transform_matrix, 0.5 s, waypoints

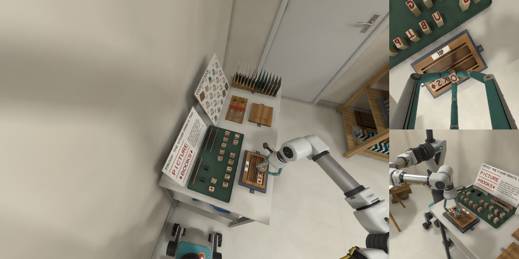R 566 -289 69, 8 8 -99, 37 -93 -5, 24, tips 0 -20 199, 13 8 198, -18 11 199. Camera 187 5 936, 53 12 -84, 20 -98 -1
matrix: 0.927 0.365 0.084 0.566 0.359 -0.930 0.084 -0.289 0.109 -0.047 -0.993 0.069; gripper: 0.024; thumb: 0.000 -0.020 0.199; index: 0.013 0.008 0.198; middle: -0.018 0.011 0.199

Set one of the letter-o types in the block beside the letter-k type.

matrix: 0.921 0.381 0.080 0.562 0.374 -0.923 0.094 -0.286 0.110 -0.056 -0.992 0.065; gripper: 0.010; thumb: 0.000 -0.017 0.199; index: 0.014 0.008 0.199; middle: -0.014 0.006 0.198
